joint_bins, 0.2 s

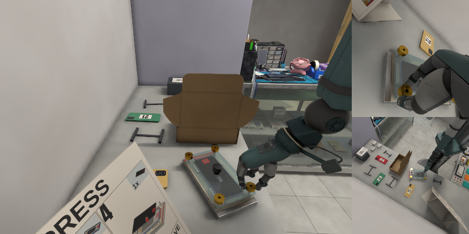R joints -34 33 141 -30 0, 387 241 54, 0 0 -100, 83 56 0, 10, tips 14 29 124, 16 64 126, 6 45 71. Torso joints 722. Base. Camera 291 636 452, 59 -64 -49, -73 -68 1

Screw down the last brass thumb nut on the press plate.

128 128 128 128 128 27 127 116 131 126 140 131 128 128 128 128 128 128 128
